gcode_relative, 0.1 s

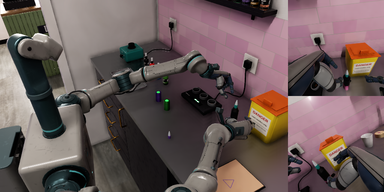R 736 70 114, 37 83 -42, 91 -40 0, 51, tips 15 14 122, 24 81 123, 6 81 123, -9 32 78, -19 33 70. L 745 175 177, 25 -47 -85, -88 -47 -1, 15, tips 15 -24 122, 15 -71 123, 6 -36 87, -9 -31 78, -18 -32 71. Camera 218 -593 798, 16 80 -58, 97 -23 -6

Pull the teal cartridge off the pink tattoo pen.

T1 G91 G1 X4.9 Y10.3 Z-6.2 A0.0 B0.0 C0.0 S51.8
T2 G91 G1 X3.2 Y-5.2 Z-7.7 A0.0 B0.0 C0.0 S15.0
